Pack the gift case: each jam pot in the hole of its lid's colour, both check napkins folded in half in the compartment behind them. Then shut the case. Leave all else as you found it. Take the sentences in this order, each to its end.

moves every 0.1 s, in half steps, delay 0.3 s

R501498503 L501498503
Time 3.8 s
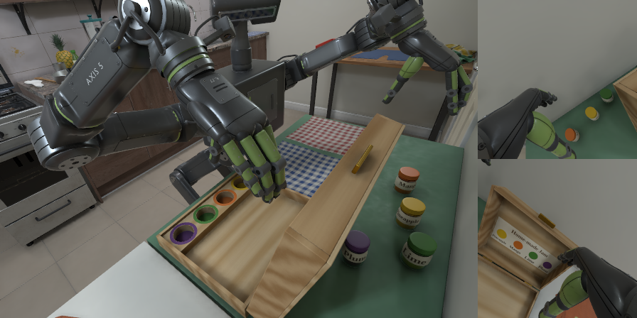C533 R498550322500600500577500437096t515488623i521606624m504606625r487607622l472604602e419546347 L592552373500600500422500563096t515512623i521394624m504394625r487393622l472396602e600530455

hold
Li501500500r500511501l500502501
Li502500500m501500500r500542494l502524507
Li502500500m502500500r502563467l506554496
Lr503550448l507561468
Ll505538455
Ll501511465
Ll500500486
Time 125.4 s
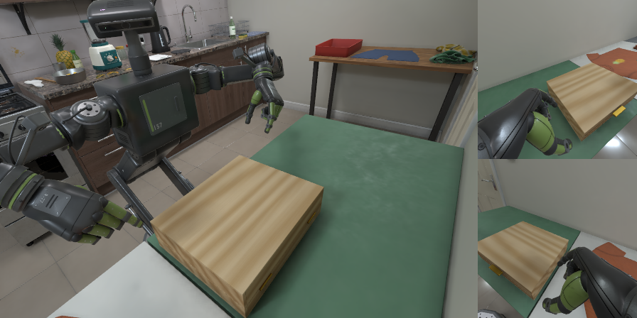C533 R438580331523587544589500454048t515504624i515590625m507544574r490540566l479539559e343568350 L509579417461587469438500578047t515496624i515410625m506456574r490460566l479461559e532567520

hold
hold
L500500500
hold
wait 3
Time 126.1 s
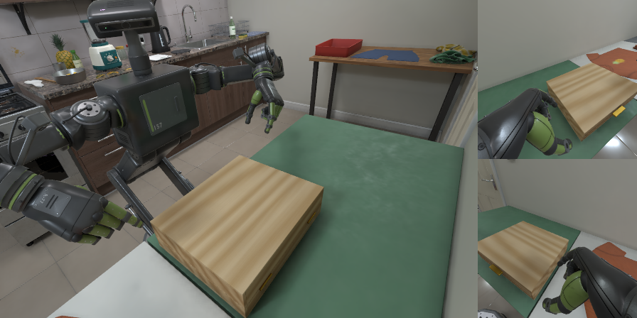C533 R438580331523586544589500454048t515504624i515590625m507544574r490540566l479539559e343568350 L509580417460587469438499578047t515496624i515410625m506456574r490460566l479461559e532567520

hold
hold
hold
hold
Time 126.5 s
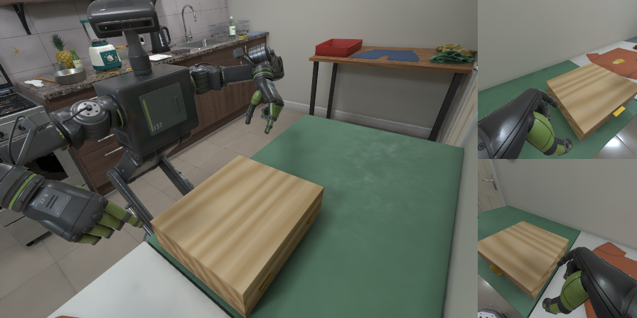C533 R438580330523586545589500454048t515504624i515590625m507544574r490540566l479539559e343568350 L509580417460587469438499578047t515496624i515410625m506456574r490460566l479461559e532567520

hold
hold
hold
hold
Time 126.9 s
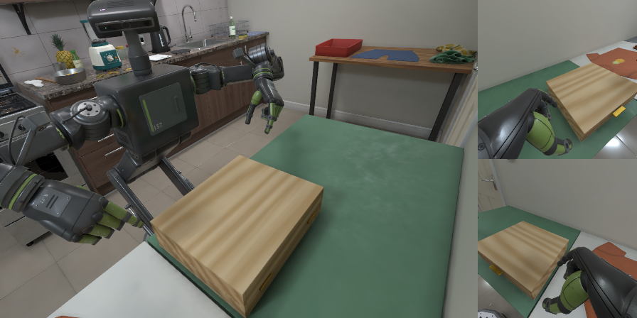C533 R438580330523586545589500454048t515504624i515590625m507544574r490540566l479539559e343568350 L509580417460587469438499578047t515496624i515410625m506456574r490460566l479461559e532567520

done
